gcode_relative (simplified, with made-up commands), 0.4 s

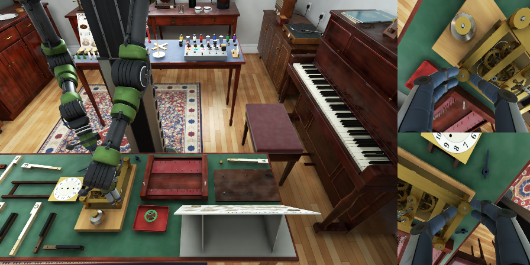R 392 -53 911, 0 0 -100, -82 -57 0, 25, tips 0 -22 146, 12 20 146, -12 21 147. L 580 68 911, 0 0 -100, -80 -60 0, 20, tips 0 20 144, 12 -17 146, -12 -17 146. Base. Camera 980 401 1655, -71 0 -71, 1 100 -1

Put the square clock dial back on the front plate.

T1 G91 G1 X2.0 Y-3.5 Z14.2 A0.1 B0.0 C1.0 S51.9
T1 M100 (thumb) 0.0 -18.2 0.7
T1 M100 (index) 0.0 17.8 0.1
T1 M100 (middle) 0.0 17.6 0.0
T2 G91 G1 X-10.7 Y0.2 Z14.3 A0.0 B0.0 C4.3 S21.9
T2 M100 (thumb) 0.0 1.1 0.5
T2 M100 (index) 0.0 -2.6 0.2
T2 M100 (middle) 0.0 -1.3 0.1
